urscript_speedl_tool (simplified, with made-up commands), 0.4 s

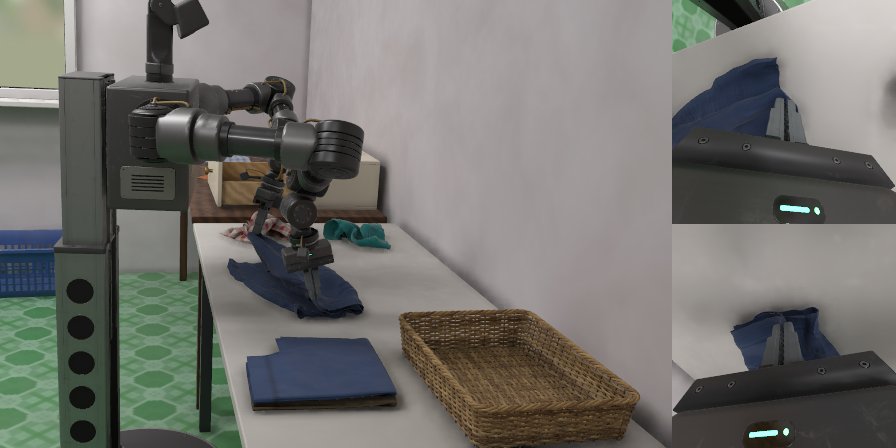R -13 603 1716, 23 97 9, -95 24 -21, 3. L -190 566 2129, -27 95 -15, 22 21 95, 3. Base. Camera 666, 1 24 97, 100 -6 0

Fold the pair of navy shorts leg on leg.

right: speedl(in_tool([0.001, 0.029, 0.019, 0.00, 0.02, -0.01]), a=5)
right: rq_move(247)
left: speedl(in_tool([0.033, -0.007, 0.067, 0.01, 0.10, 0.05]), a=5)
left: rq_move(247)
set_base([0.000, 0.000, 0.000])
